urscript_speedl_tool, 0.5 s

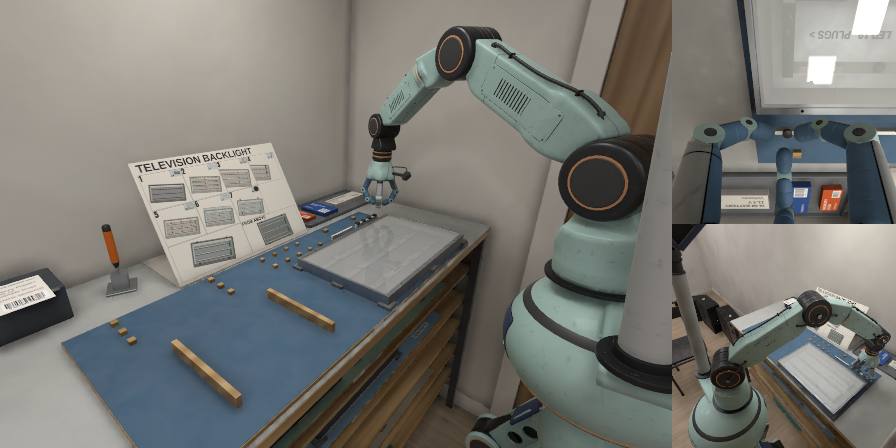R 144 368 1077, -1 100 0, -93 0 -36, 24, tips 0 -20 133, 18 10 133, -17 10 133. Base. Camera 440, 1 37 93, 100 -1 0

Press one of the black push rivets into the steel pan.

speedl(in_tool([-0.075, -0.013, 0.041, 0.01, 0.02, 0.00]), a=5)
rq_move(212)
set_thumb([0.000, 0.000, 0.000])
set_index([0.000, 0.000, 0.000])
set_middle([0.000, 0.000, 0.000])
set_base([0.000, 0.000, 0.000])
